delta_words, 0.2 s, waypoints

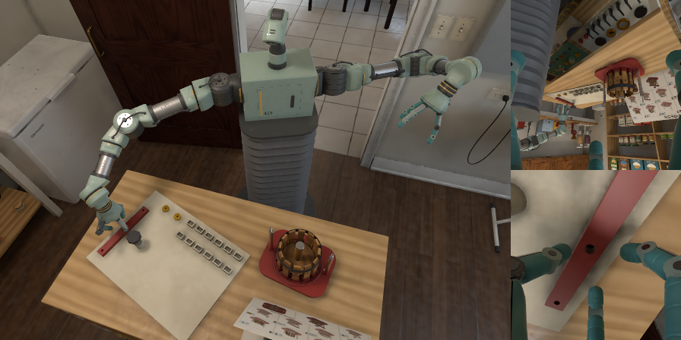R -607 1219 614, 0 100 0, -81 0 59, 56, tips 0 -36 146, 32 18 146, -31 18 146. L 533 916 835, -52 82 -26, 76 29 -59, 142, tips 0 82 147, 71 -41 147, -71 -41 147. Base. Camera 1279, -3 81 58, 100 4 0

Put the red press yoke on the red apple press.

R down 5 near 1 tipaway 0 open 1t500500500i500500500m500500500 L near 1 B500500500
